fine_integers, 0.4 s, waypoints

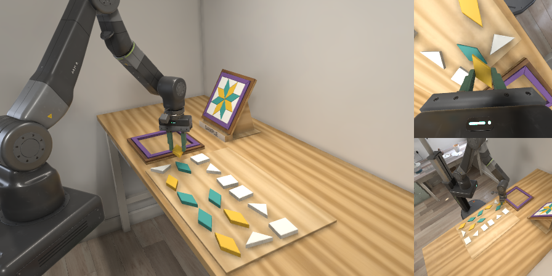R 540 -156 80, -1 0 -100, -21 98 0, 37. Base. Camera -387 -709 584, 83 39 -40, 41 -91 -4
53962,-15644,7971,3301,-31162,51,3726,0,0,0

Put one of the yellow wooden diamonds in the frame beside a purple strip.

61923,-5603,7240,2450,-31354,3,0,-13,2,1
